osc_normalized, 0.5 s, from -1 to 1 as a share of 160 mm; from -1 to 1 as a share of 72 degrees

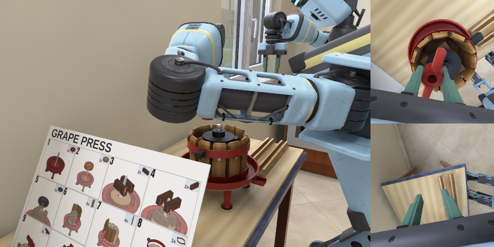R 413 -313 1113, -1 1 -100, -100 -5 1, 38. L 399 215 1052, 1 1 -100, -76 -65 -1, 36. Base. Camera -4 852 1264, 58 -76 -31, -80 -60 -1

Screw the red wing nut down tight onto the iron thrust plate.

[0.000, 0.000, 0.000, 0.000, 0.000, 0.000, 0.31, -0.134, -0.051, -0.063, 0.001, 0.002, -0.092, 1.00, 0.000, 0.000, 0.000]
